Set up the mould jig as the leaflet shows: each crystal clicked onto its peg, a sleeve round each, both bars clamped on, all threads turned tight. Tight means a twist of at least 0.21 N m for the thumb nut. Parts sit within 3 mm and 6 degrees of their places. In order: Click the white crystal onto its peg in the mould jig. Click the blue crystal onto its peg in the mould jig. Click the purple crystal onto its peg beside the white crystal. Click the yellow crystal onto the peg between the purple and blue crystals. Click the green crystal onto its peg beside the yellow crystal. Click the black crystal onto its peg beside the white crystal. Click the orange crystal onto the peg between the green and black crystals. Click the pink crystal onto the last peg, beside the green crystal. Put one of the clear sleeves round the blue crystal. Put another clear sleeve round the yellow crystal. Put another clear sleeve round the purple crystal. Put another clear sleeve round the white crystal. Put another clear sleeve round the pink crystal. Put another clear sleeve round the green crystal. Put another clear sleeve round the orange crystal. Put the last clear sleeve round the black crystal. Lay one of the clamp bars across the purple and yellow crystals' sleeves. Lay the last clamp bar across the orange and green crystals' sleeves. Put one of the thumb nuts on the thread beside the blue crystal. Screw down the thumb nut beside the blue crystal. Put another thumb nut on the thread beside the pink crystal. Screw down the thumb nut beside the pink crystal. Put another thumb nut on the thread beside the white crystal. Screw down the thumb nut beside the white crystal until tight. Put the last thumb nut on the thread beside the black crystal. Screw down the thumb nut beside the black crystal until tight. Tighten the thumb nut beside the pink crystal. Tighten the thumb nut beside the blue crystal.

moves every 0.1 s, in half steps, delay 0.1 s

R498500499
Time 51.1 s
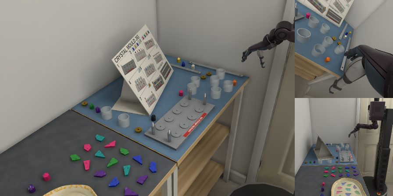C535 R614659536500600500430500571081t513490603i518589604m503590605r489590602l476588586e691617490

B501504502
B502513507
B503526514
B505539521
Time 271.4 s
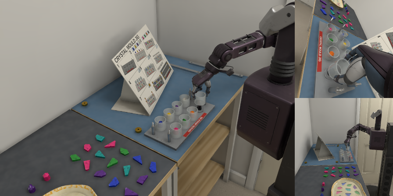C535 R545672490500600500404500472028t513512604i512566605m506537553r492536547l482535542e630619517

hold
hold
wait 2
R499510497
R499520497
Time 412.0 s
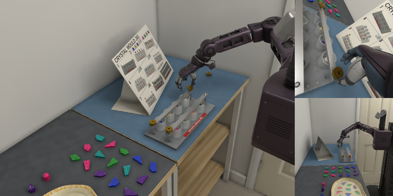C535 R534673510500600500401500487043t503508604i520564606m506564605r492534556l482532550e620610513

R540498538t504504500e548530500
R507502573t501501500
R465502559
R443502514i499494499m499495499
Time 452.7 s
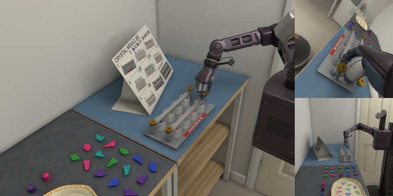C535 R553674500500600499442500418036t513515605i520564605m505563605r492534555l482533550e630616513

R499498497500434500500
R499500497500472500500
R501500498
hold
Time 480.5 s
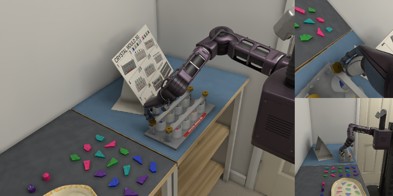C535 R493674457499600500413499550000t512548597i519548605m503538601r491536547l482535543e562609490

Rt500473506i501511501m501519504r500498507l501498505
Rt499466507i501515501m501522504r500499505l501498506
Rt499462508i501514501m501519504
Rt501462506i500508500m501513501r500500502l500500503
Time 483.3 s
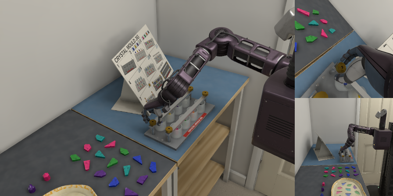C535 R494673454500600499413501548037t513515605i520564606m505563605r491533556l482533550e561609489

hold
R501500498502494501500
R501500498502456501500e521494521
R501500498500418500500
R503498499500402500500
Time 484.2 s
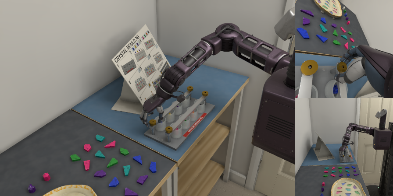C535 R494674454501600501406501465037t513515605i520564606m505563605r491533556l482533550e569608496

R498498499499442502500
R501498498499474502500e498534504
hold
R502500496
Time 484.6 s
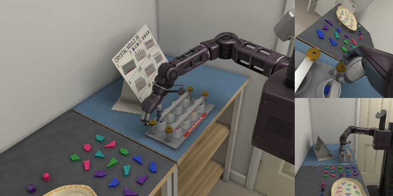C535 R494673454499600500423499437037t513515605i520564606m505563605r491533556l482533550e570618498

hold
hold
Rt500502500i500496500m500498500
Rt500505500i500494500m500495500
Ri500494500
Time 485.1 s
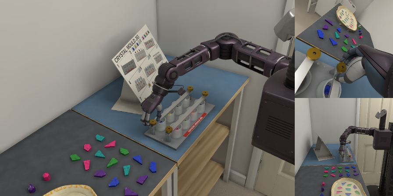C535 R494674454499600500423499437035t513515605i520562606m505563605r491533556l482533550e570618498

Rt500505500i500493500m500495500
Rt500505500i500493500m500495500
Rt500505500i500498499m500498500
Rt500505500m500501500
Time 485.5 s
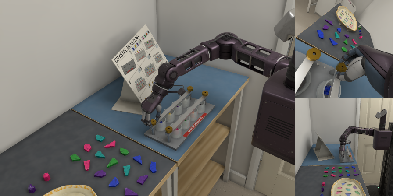C535 R494673454499600500423499437024t513521605i520557606m505557606r491533556l482533550e570618498

Rt500507498i499493498m500496499r500500499
Rt501517495i498486497m500490497r500500498l500500498
Rt502525490i497481495m500485494r500500497l501500498
Rt503526489i497481494m500485494
Rm499487494r500500498l501501498
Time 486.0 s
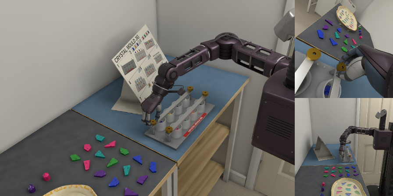C535 R494674454499600500423500437020t513523605i520555606m505556605r491533554l482533548e570618498

Rt503526489r500500498
Rr500500498l500500498
Ri497483494r500500498l500500498
hold
R500498500500510500500r500500498l500500498
R500498500501526498500
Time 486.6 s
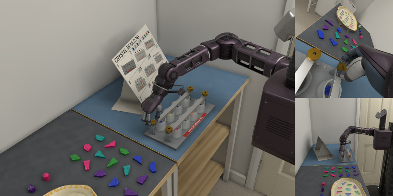C535 R494674454499600500422499437019t512524604i520555606m504556605r492533550l482534545e570618498

R500498500503536499500
R500498500502540501500r500501498l500501499
R500498500500540500500
R500498500500540500500
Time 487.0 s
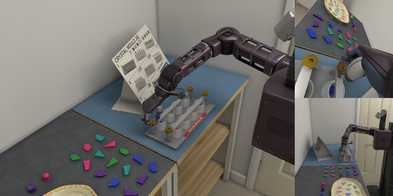C535 R494674454500600500409500458018t509524604i520555606m504555605r492534548l482534544e570613497

R500498500502540501500t509526490r500501499l500501499
R502498501502540501500
R502498501500540500500t512526490r500501499
R502498501500540500500
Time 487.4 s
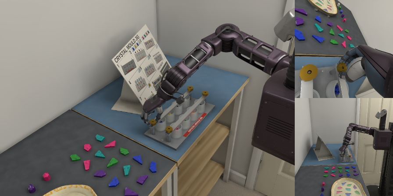C535 R494674454500600500401500484018t506525603i521554606m504556605r492535547l481535543e569609496

R502498501500534500500t515526490i497484494r500501500
R502498501502524501500
R503498499500498500500t518526489
R502498496i495483493
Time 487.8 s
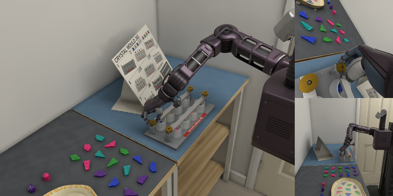C535 R494674454499600500400499503016t505525603i522554606m504555604r492536547l481535543e568609495

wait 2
Rt518526489m501489496
Rt514523491i497484494m501491496
Rt507510498i498493498m500496499
Rt500499500i500501500m499500500
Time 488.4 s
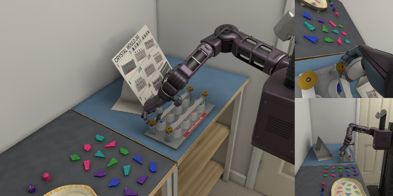C535 R494674454499600500400499498017t507525604i522555606m505555604r492536547l481535543e568609495

Rt500497500i499503500m499503500
Rt500495500i499505500m500504500
Rt504490500i500510499m501510500r500500501l500499503
Rt505491500i499508499m501511500r500498505
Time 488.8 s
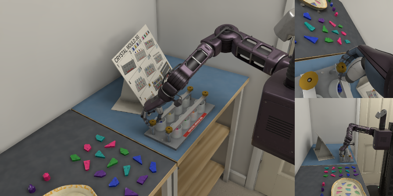C535 R494673454499600500400499499025t506521604i521559606m503559605r492536547l481535543e568609495

Rt505495500i499504499m501507500l501498505
Rt503499501i499500500m501500500r500499503l500500503
Rm501497500r500500502l500500502
Ri500499500r500500502l500500501
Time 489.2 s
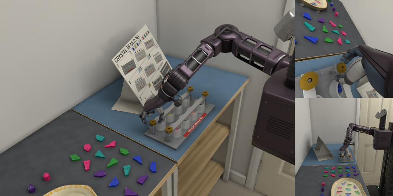C535 R494674454499600500400499499039t511514604i520565605m505566605r492534552l482534547e568609495

Rt501501500l500500501
Rr500500502
Rt501496500i500504500m500503500r500500502l500500501
R502478496m500504500l501499502
R502448496
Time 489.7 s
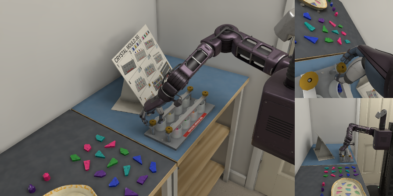C535 R494673454500600500400500499040t512514605i520566605m505565605r492534555l481534549e568609495

R506420496
R512406492e520440494
R524414485e525440494
R539430476
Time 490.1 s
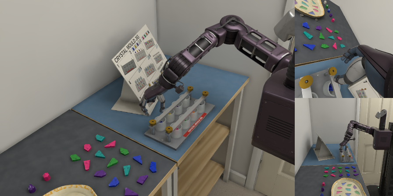C535 R495657453499600500400499499045t513511605i520568605m505568605r492534555l482533550e571600495

R545458472
R544484476
R528498482
R510500492
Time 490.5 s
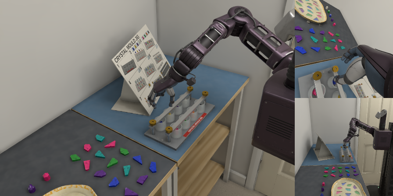C535 R504650448499600500400499499045t513511605i520568605m505568605r492534555l482533550e576593495

hold
hold
hold
hold
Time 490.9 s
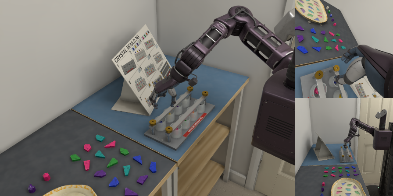C535 R505650448499600500400499499045t513511605i520568605m505568605r492534555l482533550e577592495

hold
hold
hold
hold
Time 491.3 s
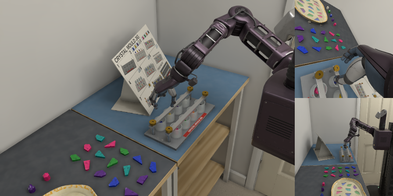C535 R505650448499600500400499499045t513511605i520568605m505568605r492534555l482533550e577592495

done
